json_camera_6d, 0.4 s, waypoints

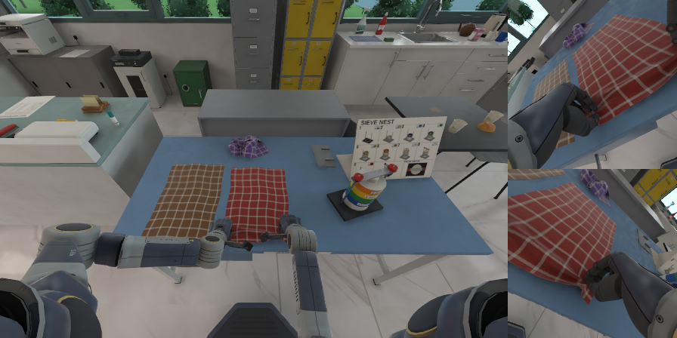R 119 257 743, 0 67 74, 1 -74 67, 0, tips 15 49 120, 25 53 124, 4 57 125, -12 51 122, -28 53 109. L -102 267 736, 1 63 78, -2 78 -63, 7, tips 17 -41 121, 20 -60 124, 4 -67 124, -12 -63 121, -27 -65 109. Base. Head 0 48. Camera 1540, 0 -67 -75
{"right": {"position": [0.119, 0.257, 0.743], "rotation": [-1.000, -0.013, 0.008, 0.015, -0.742, 0.670], "gripper": 0.000, "thumb": [0.015, 0.049, 0.120], "index": [0.025, 0.053, 0.124], "middle": [0.004, 0.057, 0.125], "ring": [-0.012, 0.051, 0.122], "little": [-0.028, 0.053, 0.109]}, "left": {"position": [-0.102, 0.267, 0.736], "rotation": [1.000, 0.009, -0.014, -0.016, 0.775, -0.632], "gripper": 0.007, "thumb": [0.017, -0.041, 0.121], "index": [0.020, -0.060, 0.124], "middle": [0.004, -0.067, 0.124], "ring": [-0.012, -0.063, 0.121], "little": [-0.027, -0.065, 0.109]}, "base": [0.000, 0.000, 0.000], "head": [0.001, 0.839]}

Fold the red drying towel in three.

{"right": {"position": [0.118, 0.258, 0.744], "rotation": [-1.000, -0.013, 0.007, 0.015, -0.742, 0.671], "gripper": 0.000, "thumb": [0.020, 0.072, 0.106], "index": [0.020, 0.037, 0.116], "middle": [0.005, 0.047, 0.120], "ring": [-0.012, 0.052, 0.122], "little": [-0.028, 0.054, 0.109]}, "left": {"position": [-0.102, 0.267, 0.737], "rotation": [1.000, 0.009, -0.013, -0.015, 0.775, -0.632], "gripper": 0.011, "thumb": [0.016, -0.039, 0.122], "index": [0.020, -0.060, 0.124], "middle": [0.004, -0.066, 0.125], "ring": [-0.012, -0.061, 0.121], "little": [-0.027, -0.063, 0.109]}, "base": [0.000, 0.000, 0.001], "head": [0.001, 0.839]}
